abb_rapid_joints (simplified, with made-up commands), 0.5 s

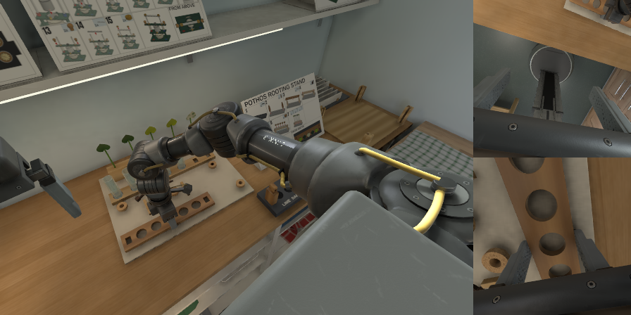R joints 74 9 -107 65 -66 -6 63, 558 -124 908, -1 0 -100, -99 12 1, 59. L joints 145 12 -113 121 -51 41 -157, 380 76 1348, 0 0 -100, 0 -100 0, 110. Torso joints 918. Base. Head -40 46. Camera 112 -52 1615, 53 -45 -72, -64 -77 0
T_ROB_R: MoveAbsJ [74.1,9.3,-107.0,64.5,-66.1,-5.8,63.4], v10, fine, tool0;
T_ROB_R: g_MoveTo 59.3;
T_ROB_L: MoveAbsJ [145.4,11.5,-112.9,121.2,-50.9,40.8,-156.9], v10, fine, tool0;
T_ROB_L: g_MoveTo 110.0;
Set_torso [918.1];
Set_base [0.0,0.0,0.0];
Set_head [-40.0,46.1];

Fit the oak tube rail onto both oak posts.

T_ROB_R: MoveAbsJ [80.9,23.7,-104.9,86.8,-71.2,-7.1,69.5], v200, fine, tool0;
T_ROB_R: g_MoveTo 45.3;
T_ROB_L: MoveAbsJ [145.4,11.5,-112.9,121.2,-50.9,40.9,-156.9], v10, fine, tool0;
